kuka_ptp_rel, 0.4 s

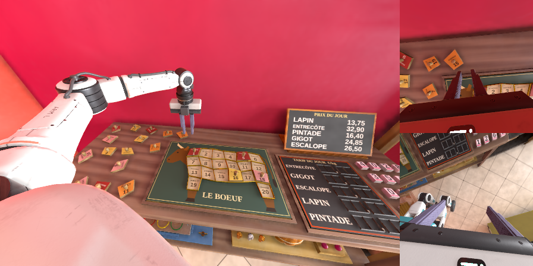R joints -5 115 31 109 -57 103 -149, 335 -382 268, 0 0 -100, 0 -100 0, 128. L joints 96 57 -97 78 91 -86 53, 537 410 63, 6 3 -100, 54 -84 1, 28. Torso joints 265. Base. Head 36 38. Camera 140 51 466, 64 46 -62, 59 -81 0

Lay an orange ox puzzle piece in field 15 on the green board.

R: PTP_REL {A1 0.03, A2 -0.10, A3 -0.06, A4 0.08, A5 -0.07, A6 -0.02, A7 0.02}
L: PTP_REL {A1 -2.38, A2 0.31, A3 0.77, A4 -8.15, A5 -0.75, A6 2.01, A7 -7.71}
